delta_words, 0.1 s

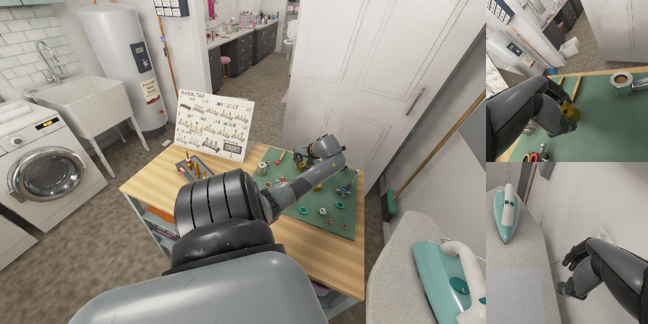R 519 441 -205, 0 100 0, 92 0 40, 34, tips 17 21 123, 26 72 125, 6 72 125, -15 72 121. L 273 610 645, -1 100 1, 36 1 -93, 29, tips 16 -23 123, 25 -68 124, 6 -69 125, -13 -41 58. Base. Head 77 43. Camera 1550, 0 68 74, 100 0 0

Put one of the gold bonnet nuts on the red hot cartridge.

R right 0 open 1t500500500i500500500m500500500r500500500 L right 0 tipaway 0 close 15t501484496i499508498m500509497r500499499 B500500500
